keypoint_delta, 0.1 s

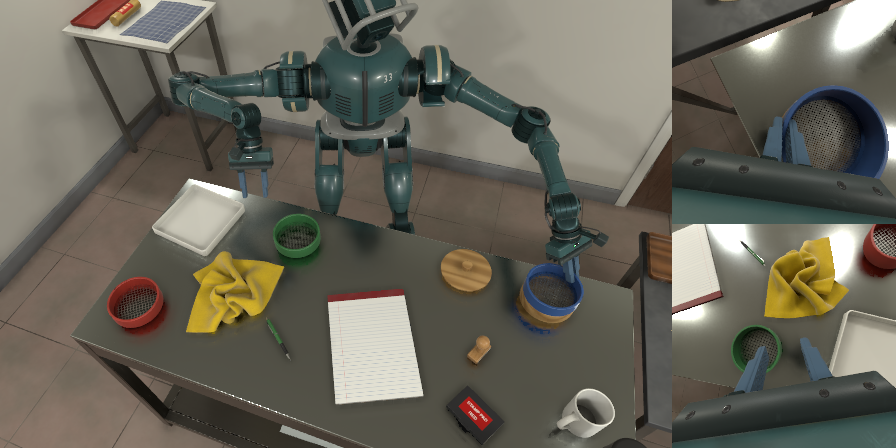R -266 960 893, 0 89 -46, -100 0 0, 45. L 572 1098 687, 26 87 -41, -86 2 -51, 7. Base. Camera 1162, -4 78 63, 100 5 0

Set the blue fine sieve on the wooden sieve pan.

R500500500 L500503500506501504494501496 B500500500
